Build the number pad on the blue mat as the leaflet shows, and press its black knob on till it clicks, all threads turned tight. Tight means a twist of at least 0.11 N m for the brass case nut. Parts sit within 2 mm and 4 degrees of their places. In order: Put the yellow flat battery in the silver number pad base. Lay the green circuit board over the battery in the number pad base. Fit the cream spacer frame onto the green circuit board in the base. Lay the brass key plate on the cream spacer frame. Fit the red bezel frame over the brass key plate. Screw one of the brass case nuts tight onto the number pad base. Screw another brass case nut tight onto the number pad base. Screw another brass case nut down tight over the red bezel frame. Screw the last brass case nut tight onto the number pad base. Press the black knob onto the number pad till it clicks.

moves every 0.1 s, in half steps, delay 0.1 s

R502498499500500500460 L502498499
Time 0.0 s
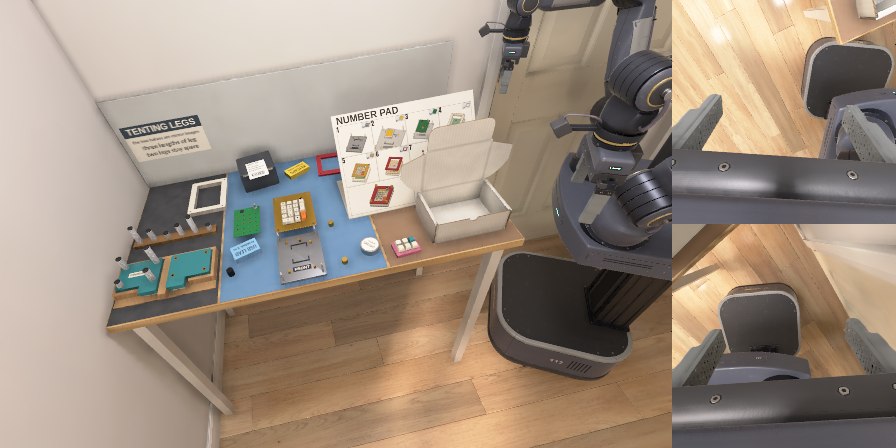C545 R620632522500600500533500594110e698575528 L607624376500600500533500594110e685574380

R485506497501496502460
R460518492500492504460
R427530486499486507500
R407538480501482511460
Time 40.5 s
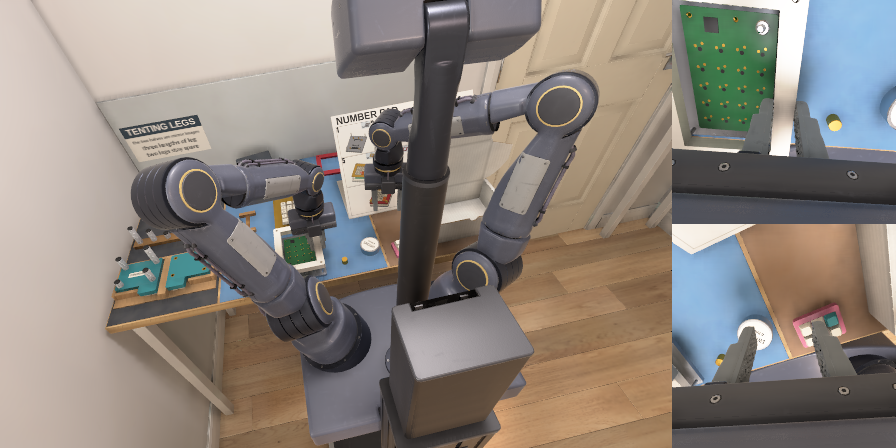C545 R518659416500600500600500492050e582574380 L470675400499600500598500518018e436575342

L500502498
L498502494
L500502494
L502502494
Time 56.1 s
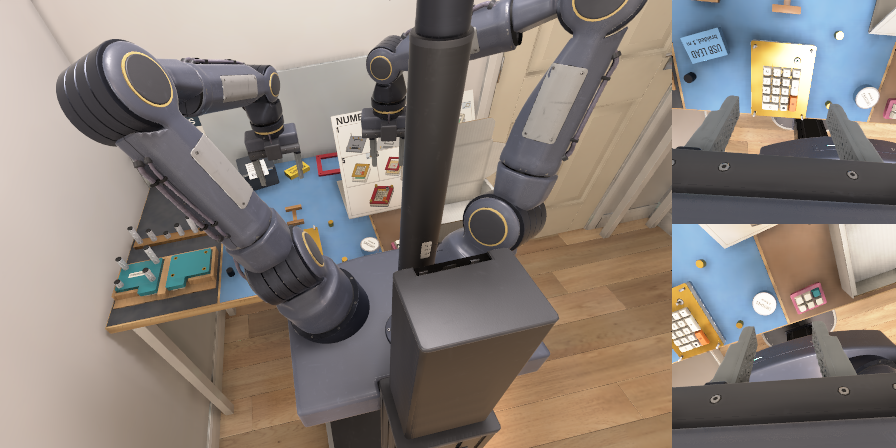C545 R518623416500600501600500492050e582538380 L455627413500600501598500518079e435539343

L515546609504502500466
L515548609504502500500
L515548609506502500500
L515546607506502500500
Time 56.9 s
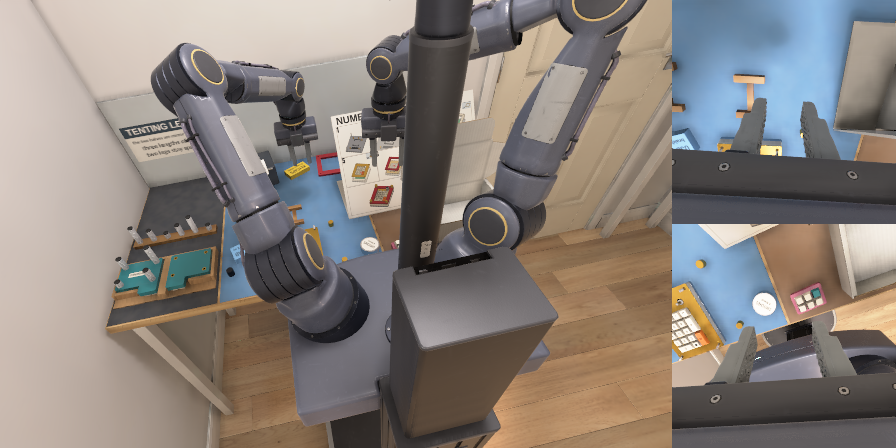C545 R518623416500600501600500492050e582538380 L461648461499600505599500515031e434555389

L515546611506502502500
L515546611506502500500
L513544607506502500500
L513544609
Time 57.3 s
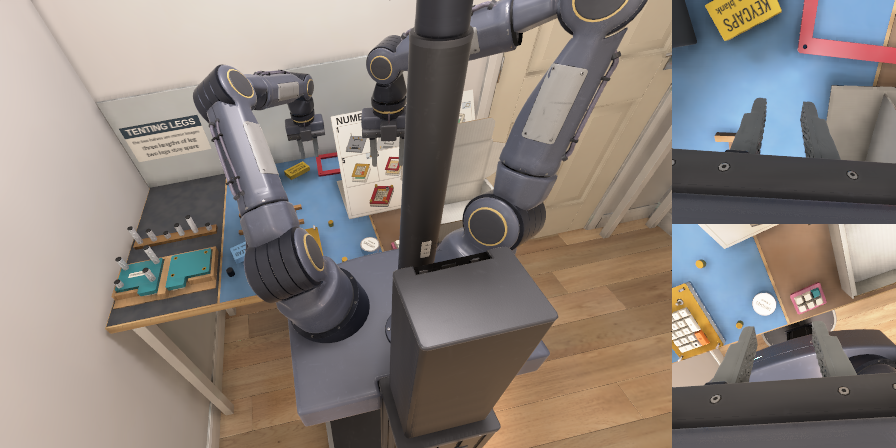C545 R518623416500600500600500492050e582538380 L464658483499600508599500514031e440571407

L513546605504502500500
L510550583504502500500
L507552558
L502552532504502502500
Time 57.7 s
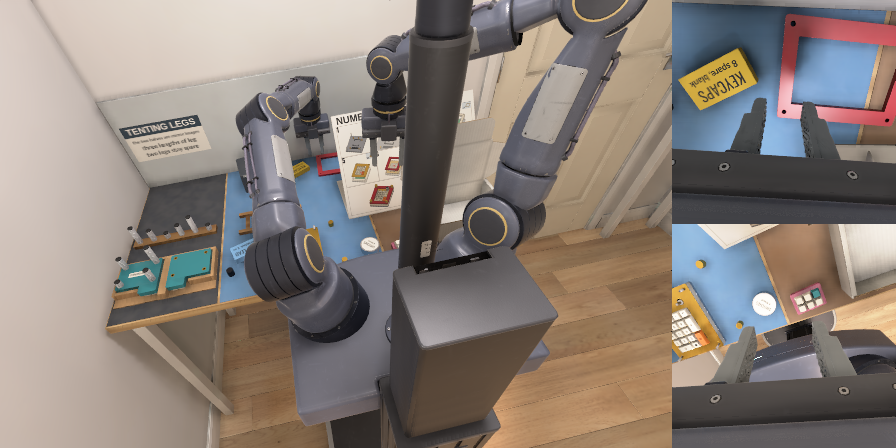C545 R518623416500600500600500492050e582538380 L466669502499600509599500513031e450592421

L501548512
L500530502
hold
hold
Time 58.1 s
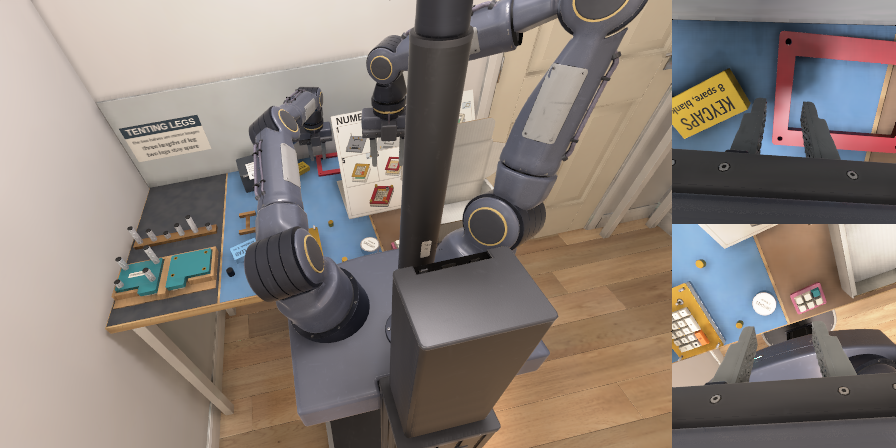C545 R518623416500600500600500492050e582538380 L466677506498599510599500512031e454601424

hold
hold
L498498496
L498496496
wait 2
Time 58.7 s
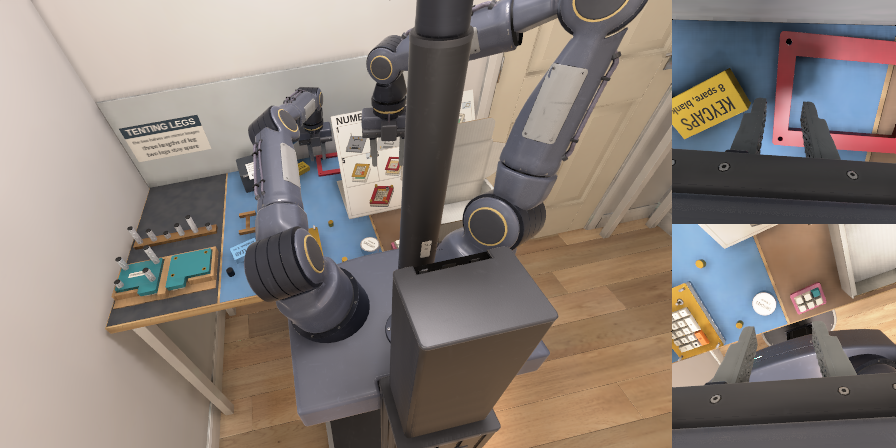C545 R518623416500600500600500492050e582538380 L466677506498599511599501512031e454601424

hold
L500518496
L500538494
L500546494
L500534496
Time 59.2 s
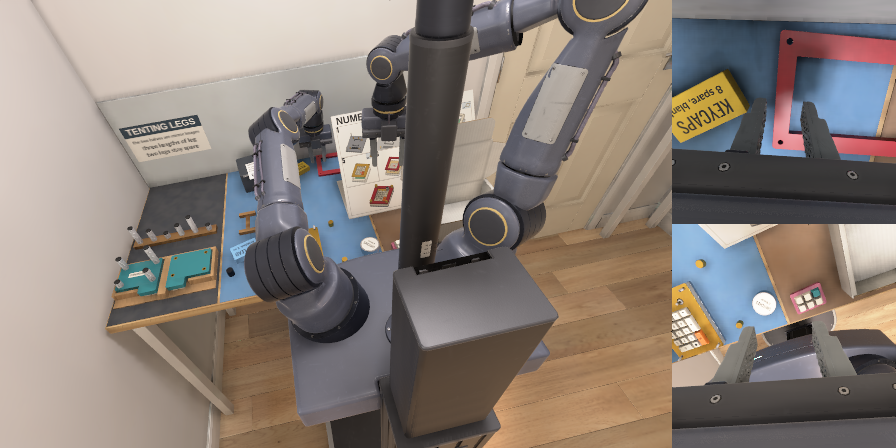C545 R518623416500600500600500492050e582538380 L466680505498599511599500512031e454602424

L500518496
hold
hold
L500498498500500498477
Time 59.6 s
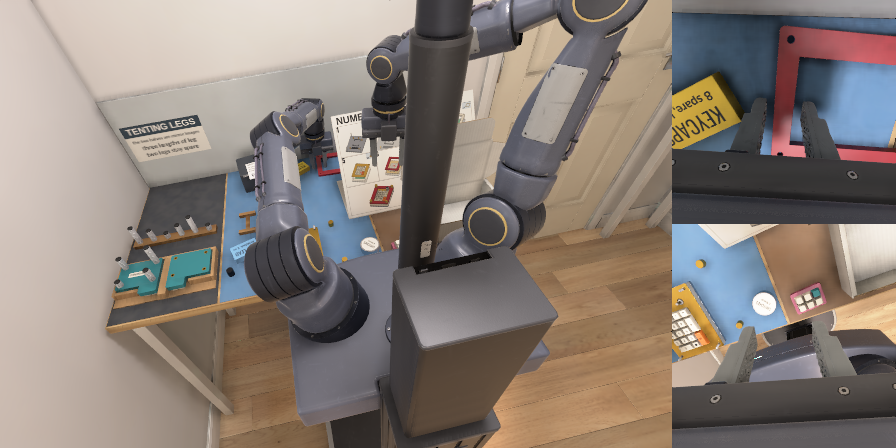C545 R518623416500600500600500492050e582538380 L466685505498599511599501512031e454604424

hold
hold
L500498498
hold
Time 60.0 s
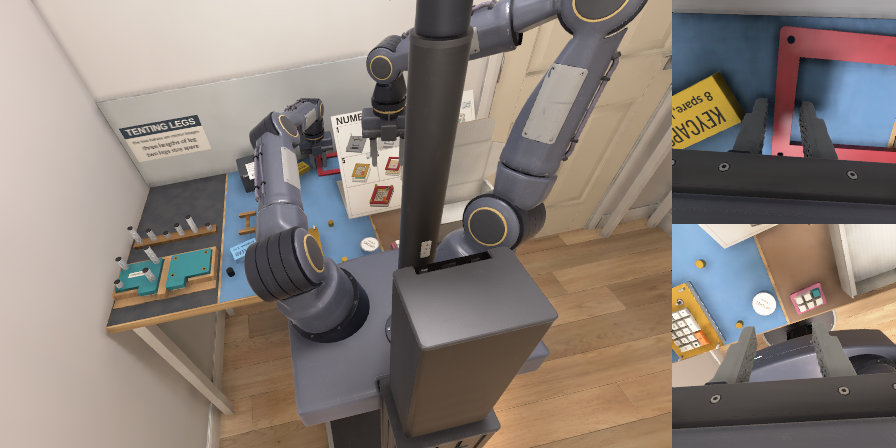C545 R518623416500600500600500492050e582538380 L466685505499599510599500512021e454605424

hold
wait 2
L500470498
L498442496
L496420490500502500500
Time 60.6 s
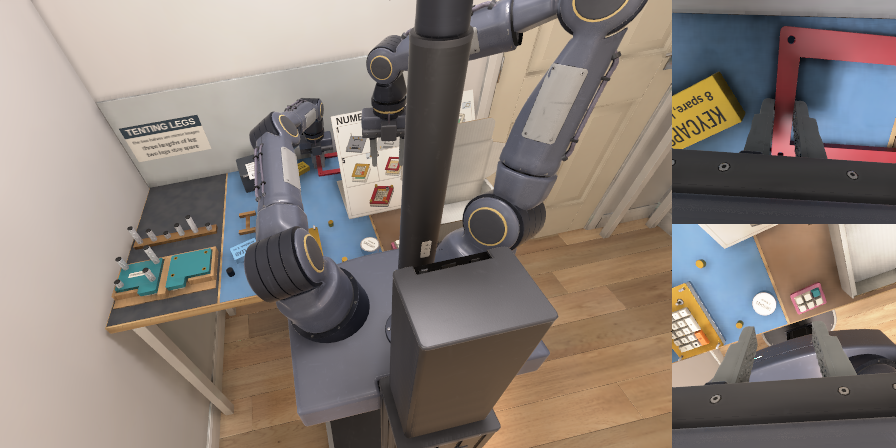C545 R518623416500600500600500492050e582538380 L466684505499599510599500512016e454604424

L489418477500506500500
L472436453500516500500e444426467
L455458430500524498500
L446470413500528498500
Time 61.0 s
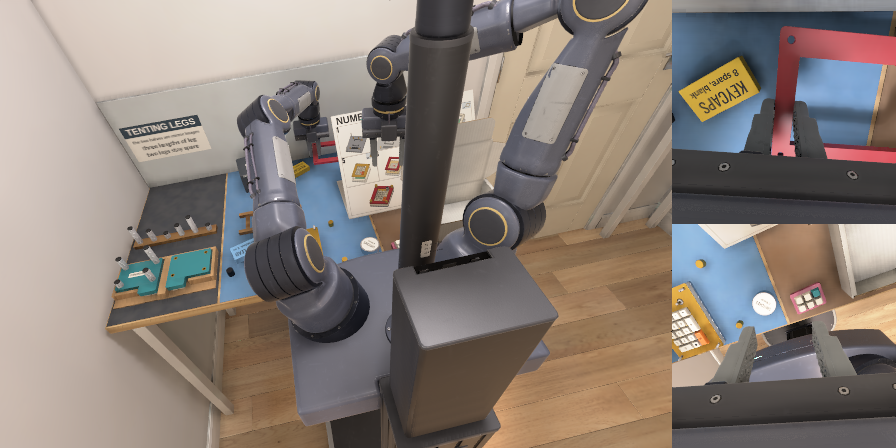C545 R518623416500600500600500492050e582538380 L465671502498599510600501509016e448591420

L446474409500530498500
L450474409500532500500
L452478412498534500500
L453478408498536500500
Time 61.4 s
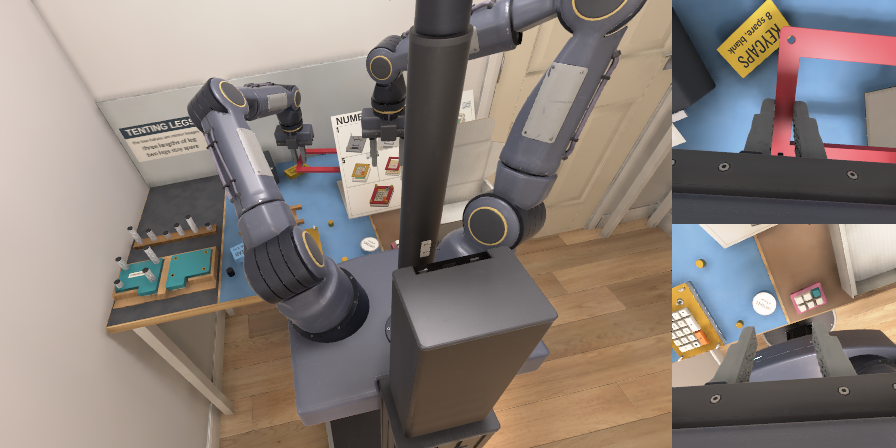C545 R518623416500600500600500492050e582538380 L453664483501599511599501486016e432575407

L457480408498538498500
L467482404500542498500
L477482399500548498500
L497482400500550500500
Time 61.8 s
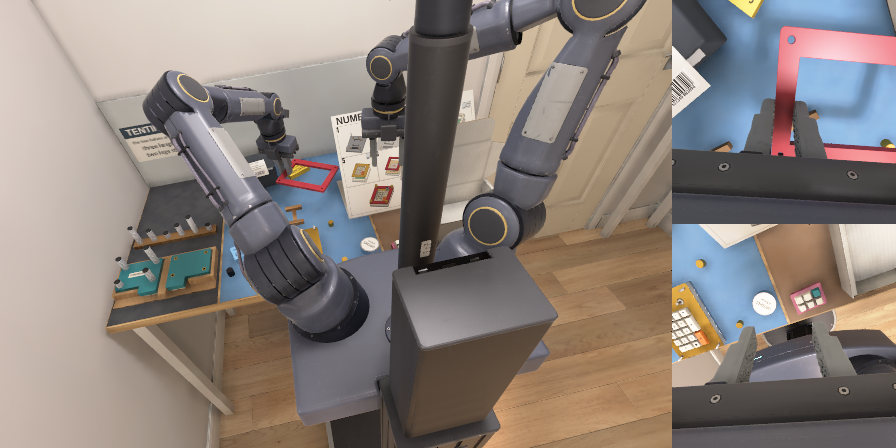C545 R518623416500600500600500492050e582538380 L444661464504599510591500459016e422565392

L515482399498554500500e477470431
L531484401498560500500
L541490410498564498500
L554496421498568498500
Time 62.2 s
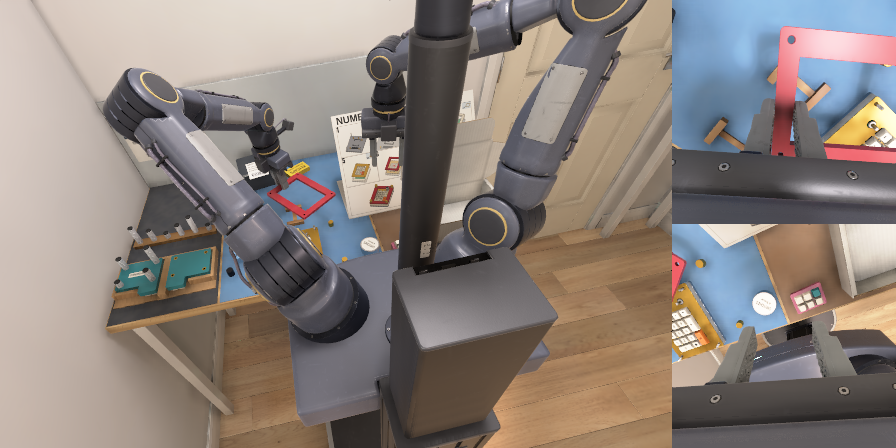C545 R518623416500600500600500492050e582538380 L446657444507599508569501428016e417558377

L561504431498566500500
L559506447500556500500
L548504458500546498500
L529500475498526498500
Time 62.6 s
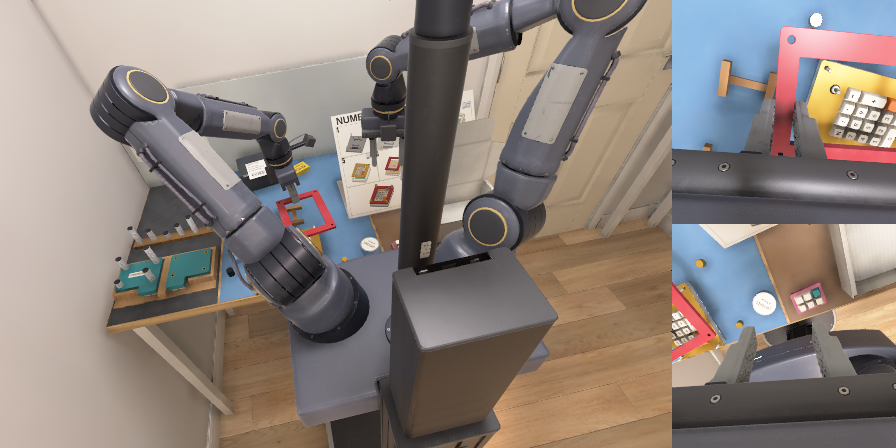C545 R518623416500600500600500492050e582538380 L457658430509599504530501405016e417556372

L510498491498510500500
hold
hold
hold
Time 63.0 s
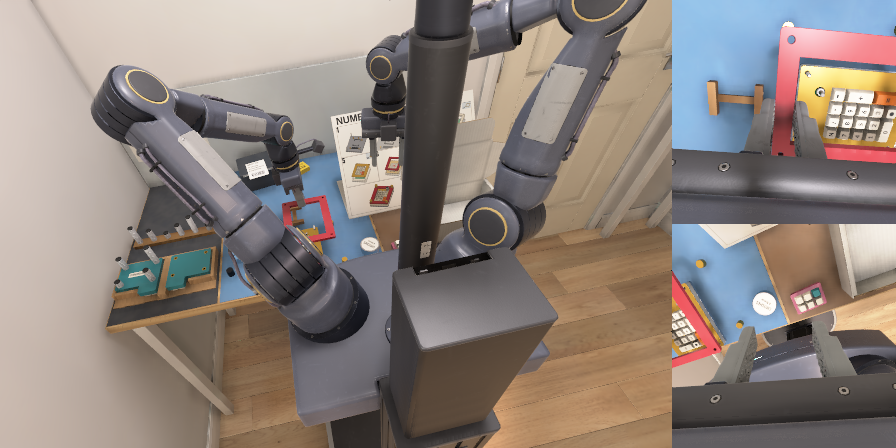C545 R518623416500600500600500492050e582538380 L460658427510599502518500402016e417556373

hold
hold
hold
L502500498
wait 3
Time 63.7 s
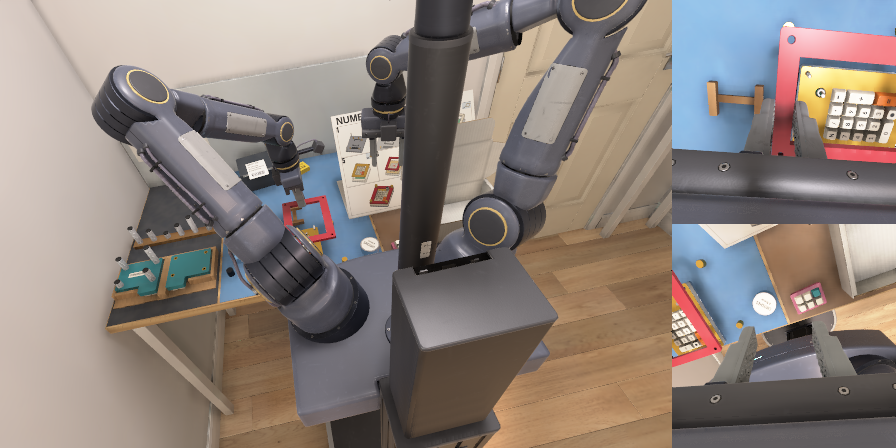C545 R518623416500600500600500492050e582538380 L460659427510599502518500402016e417556373

L489514483
L474534469
L464546458
L464546460
L474538467
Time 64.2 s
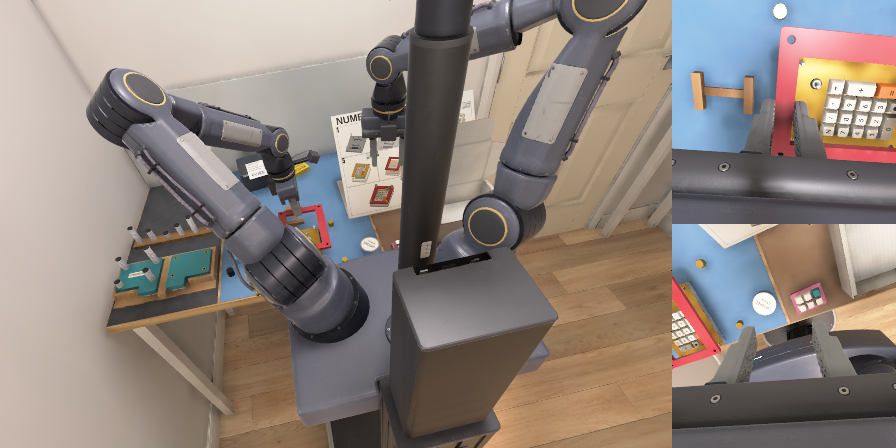C545 R518623416500600500600500492050e582538380 L456665423510599503518501402016e416556371

L485526479
L495518490498500500500
L498516496
L500514498
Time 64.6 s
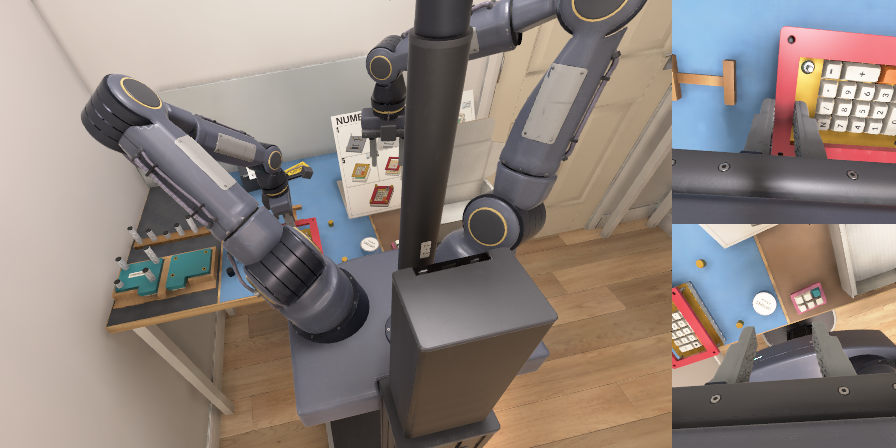C545 R518623416500600500600500492050e582538380 L452671418510599502518500402016e414558371

L500514498
L502516498
L502518498e491516514
L504514500
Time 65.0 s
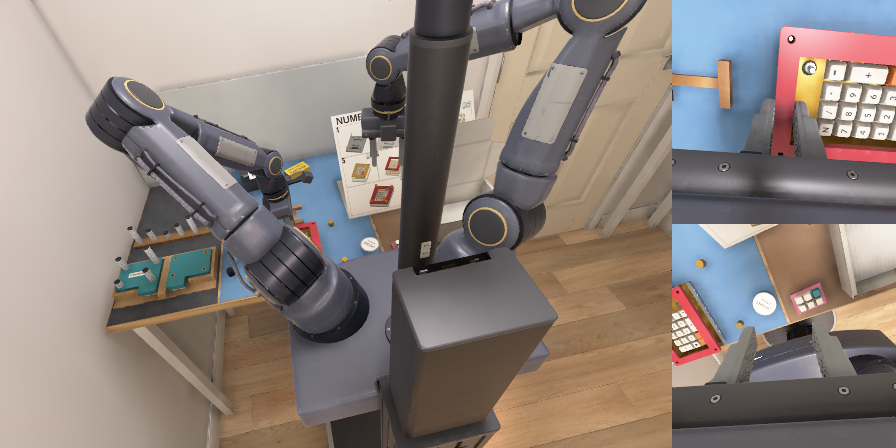C545 R518623416500600500600500492050e582538380 L452675418510599502518500402016e413560374

L502506500
L500500498
L498500494
L502500494
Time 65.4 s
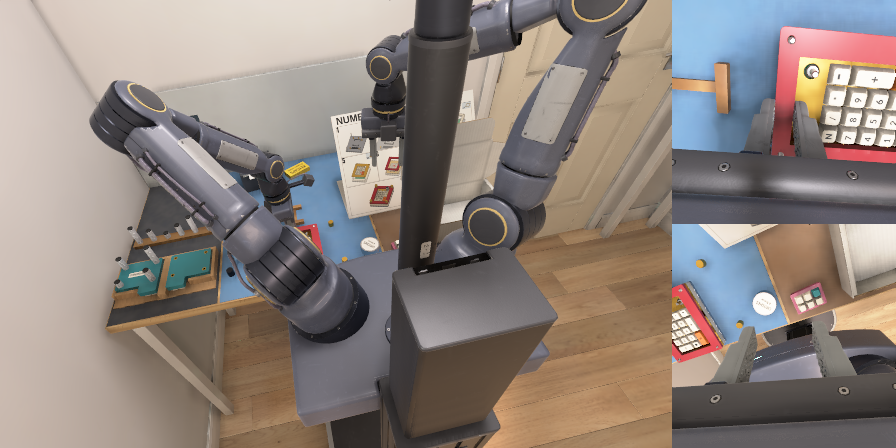C545 R518623416500600500600500492050e582538380 L452677418510599502518500402016e412562375

hold
L502498498
L498500500
L498502500
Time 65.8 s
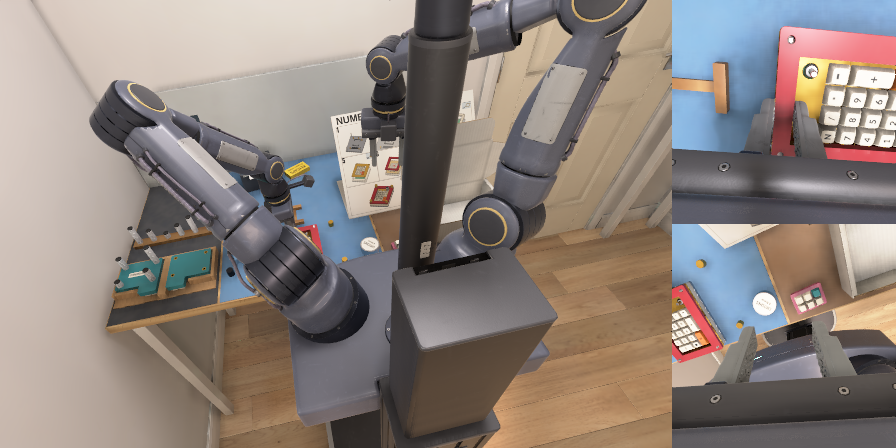C545 R518623416500600500600500492050e582538380 L452677418510599502518500402016e412562375

L502504498
L502504498
hold
hold
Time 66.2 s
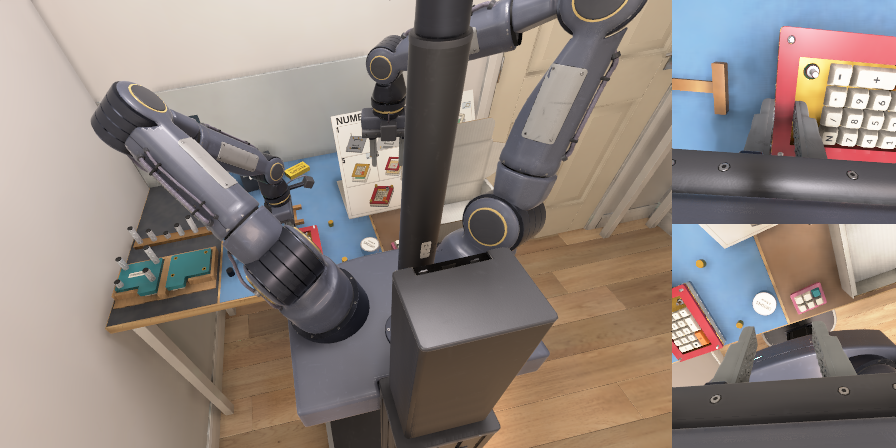C545 R518623416500600500600500492050e582538380 L452678418510599502518500402016e412562376

hold
L502498498500500500511
hold
hold
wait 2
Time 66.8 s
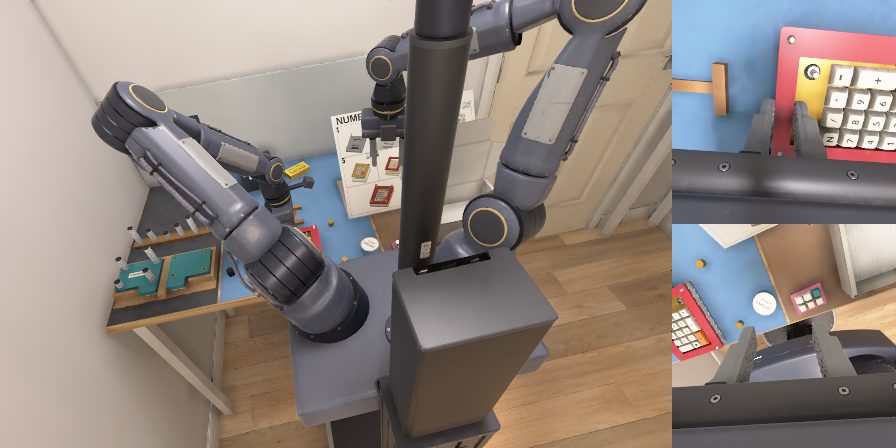C545 R518623416500600500600500492050e582538380 L452679418510599502518500402023e412562376

hold
L500496498500498500500
L500478498500486502500
L500458500498470502500
L500450504498450504500
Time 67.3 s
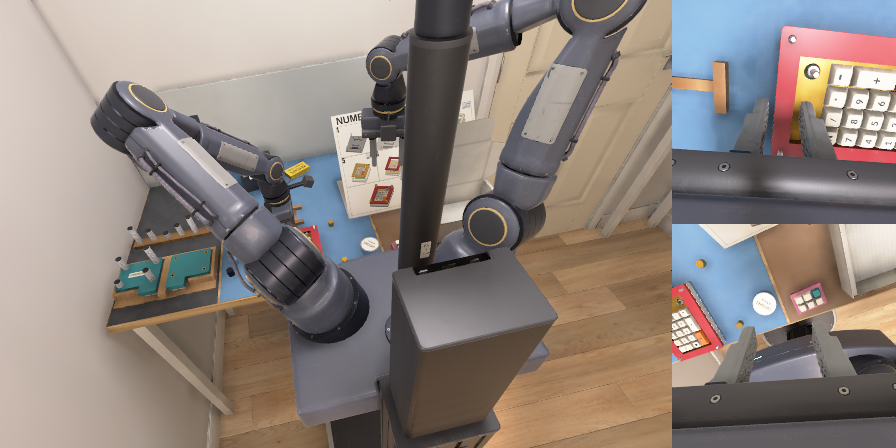C545 R518623416500600500600500492050e582538380 L452678418510599502520500402027e413561375

L498454506496434506500
L498458508496426506500
L498458508494424506500
L498460506494426506500
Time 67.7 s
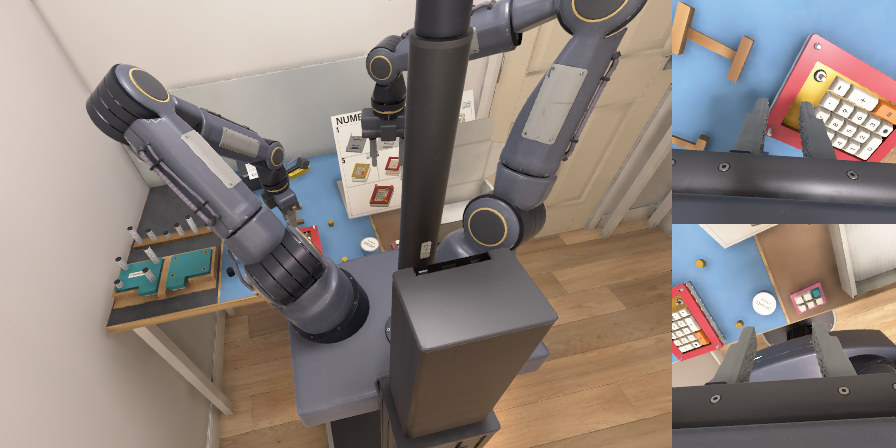C545 R518623416500600500600500492050e582538380 L451668420506600503560499420027e419554370

L498460504496428506500
L500468502496442504500
L500474502498456504500
L500488502498478502500
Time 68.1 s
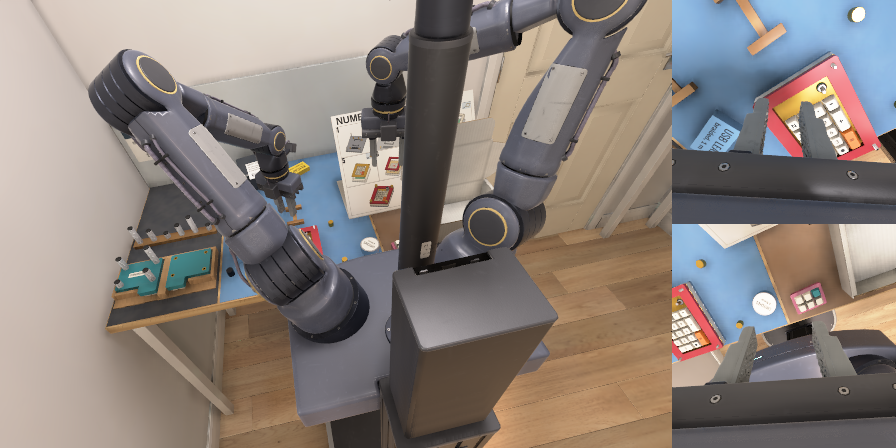C545 R518623416500600500600500492050e582538380 L450660421501600501591500458027e424549368

L500494500
hold
L500498498500500500500
hold
B497496500
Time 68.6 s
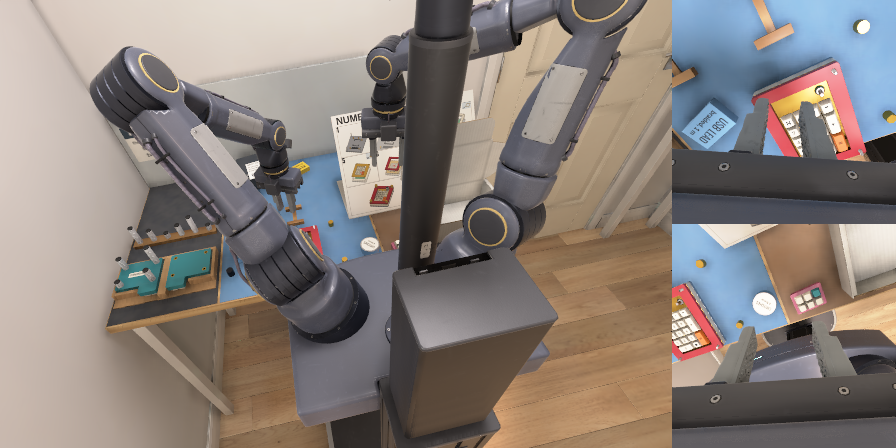C545 R518623416500600500600500492050e582538380 L450658421500600500595500467027e425549368

B492489500
L504498496 B485481500
B478473499
B473466499
